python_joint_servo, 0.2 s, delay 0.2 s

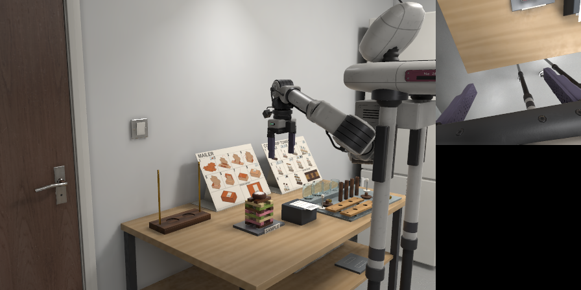R joints -113 103 56 131 57 106 154, 452 207 1152, 0 0 -100, 0 -100 0, 110. Torso joints 682. Base. Camera -346 1374 1419, 68 -71 -17, -73 -69 -1
arm.servo_j([-1.969, 1.793, 0.982, 2.280, 1.001, 1.842, 2.683])
arm.gripper.move(0.110)
torso.move(0.682)
base.move(0.000, 0.000, 0.000)

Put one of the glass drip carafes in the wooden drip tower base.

arm.servo_j([-1.856, 1.897, 0.885, 2.400, 0.860, 1.715, 2.476])
arm.gripper.move(0.070)
torso.move(0.680)
